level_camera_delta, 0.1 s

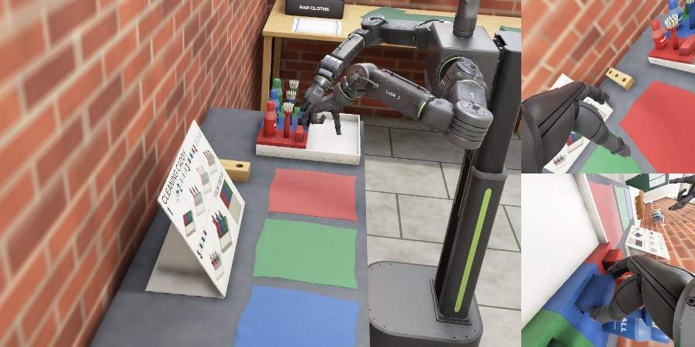R 193 908 1991, -52 85 6, -13 -1 -99, 57, tips 13 6 104, 20 75 105, 6 75 105, -8 34 48, -18 34 44. L 206 743 1554, 0 100 0, 93 0 -36, 81, tips 12 8 104, 20 -86 105, 5 -86 106, -9 -34 56, -18 -33 50. Base. Camera 996, 2 50 87, 100 -4 0

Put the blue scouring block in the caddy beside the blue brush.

R500506501500500500486t501516499i499492500m500492499r500500500l500500500 L500500500500500500499t500500500i500500500m500499500r500501499l500500499 B500500500
